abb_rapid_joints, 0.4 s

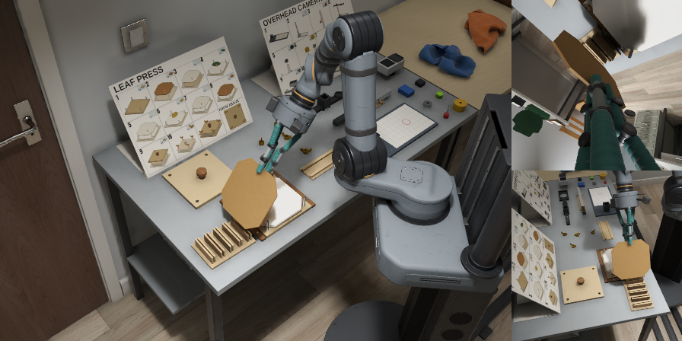R joints 12 52 10 140 29 62 -70, 444 -114 990, 43 42 -80, -58 -55 -60, 8. Torso joints 757. Base. Camera 376 953 2057, 6 -70 -71, -100 -9 1
MoveAbsJ [11.7,51.6,10.2,139.9,28.9,62.1,-69.8], vmax, fine, tool0;
g_MoveTo 8.4;
Set_torso [756.7];
Set_base [0.0,0.0,0.0];

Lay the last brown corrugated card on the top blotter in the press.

MoveAbsJ [23.8,60.7,34.9,132.4,23.8,74.1,-99.3], vmax, fine, tool0;
g_MoveTo 0.0;
Set_base [-0.1,0.0,0.0];
